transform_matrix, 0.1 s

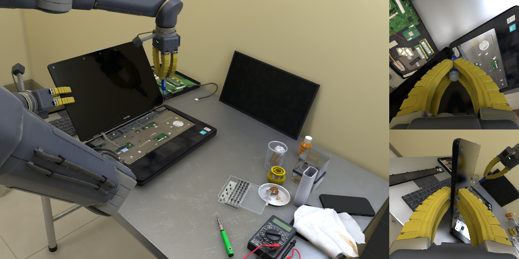R 487 269 899, 89 35 -28, 45 -76 48, 10. L 821 207 904, 5 0 -100, -30 -96 -1, 0. Camera 19 -612 1428, 65 53 -54, 68 -72 11
right matrix: 0.048 0.451 0.891 0.487 0.552 -0.756 0.353 0.269 0.833 0.475 -0.285 0.899; gripper: 0.010
left matrix: 0.954 -0.296 0.049 0.821 -0.297 -0.955 -0.001 0.207 0.047 -0.013 -0.999 0.904; gripper: 0.000

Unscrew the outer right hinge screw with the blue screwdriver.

right matrix: 0.048 0.455 0.889 0.487 0.549 -0.756 0.357 0.269 0.834 0.471 -0.287 0.900; gripper: 0.007
left matrix: 0.986 -0.160 0.053 0.821 -0.161 -0.987 -0.002 0.207 0.053 -0.007 -0.999 0.900
